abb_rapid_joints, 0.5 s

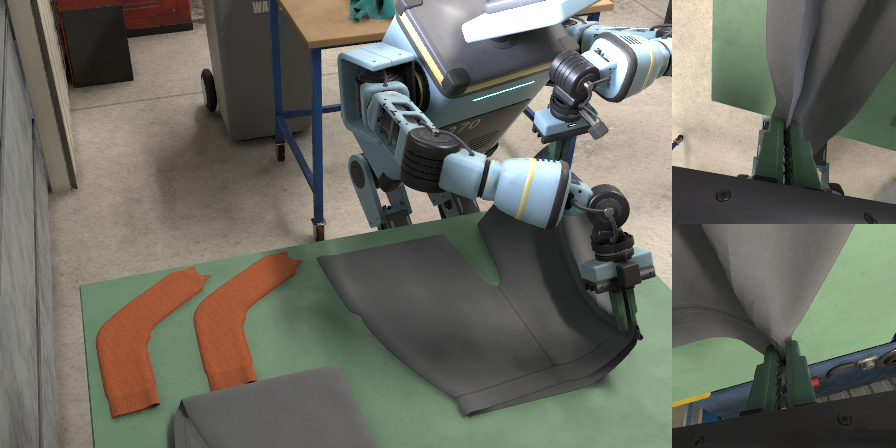R joints 130 24 -104 69 78 -65 66, 728 -172 92, 48 -3 -88, 23 97 10, 6. L joints 138 7 -85 99 116 -100 81, 375 -21 189, -13 12 -98, -23 -97 -9, 4. Torso joints 350. Base. Camera 1395 -1161 1091, -69 42 -59, 52 85 0
T_ROB_R: MoveAbsJ [129.9,23.6,-103.5,69.4,77.9,-65.1,65.6], vmax, fine, tool0;
T_ROB_R: g_MoveTo 6.1;
T_ROB_L: MoveAbsJ [138.5,6.7,-85.1,98.8,116.1,-100.3,81.3], vmax, fine, tool0;
T_ROB_L: g_MoveTo 3.9;
Set_torso [349.6];
Set_base [0.0,0.0,0.0];

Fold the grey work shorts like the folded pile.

T_ROB_R: MoveAbsJ [130.9,27.8,-102.6,73.9,77.1,-63.7,67.0], vmax, fine, tool0;
T_ROB_R: g_MoveTo 6.5;
T_ROB_L: MoveAbsJ [144.5,-1.6,-86.8,88.3,122.5,-102.1,79.3], vmax, fine, tool0;
T_ROB_L: g_MoveTo 0.0;
